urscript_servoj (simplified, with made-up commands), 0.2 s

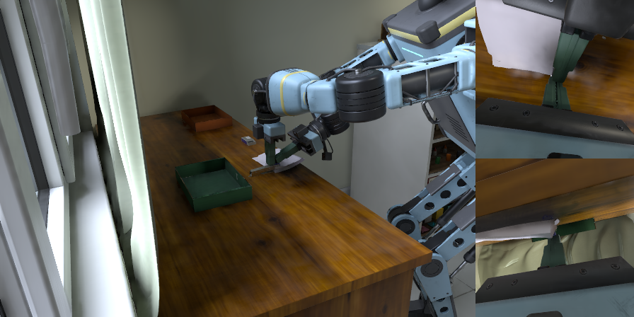R joints 91 11 -92 100 -6 -67 -99, 558 98 41, 83 38 -41, -42 91 0, 0. L joints 114 22 -91 79 84 -84 -99, 582 106 39, 0 -1 -100, -41 91 -1, 1. Torso joints 341. Base. Camera 583 1176 492, 8 -92 -38, -100 -6 -6
right: servoj([1.5838, 0.1959, -1.6002, 1.7463, -0.1019, -1.1623, -1.7216])
right: rq_move(255)
left: servoj([1.9879, 0.3840, -1.5953, 1.3712, 1.4729, -1.4640, -1.7213])
left: rq_move(253)
set_torso([0.341])
set_base([0.000, 0.000, 0.0000])

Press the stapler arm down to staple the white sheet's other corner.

right: servoj([1.5800, 0.1944, -1.6042, 1.7325, -0.0908, -1.1545, -1.7238])
right: rq_move(254)
left: servoj([1.9785, 0.3801, -1.6003, 1.3600, 1.4665, -1.4543, -1.7278])
left: rq_move(243)
set_base([0.000, 0.000, -0.0001])
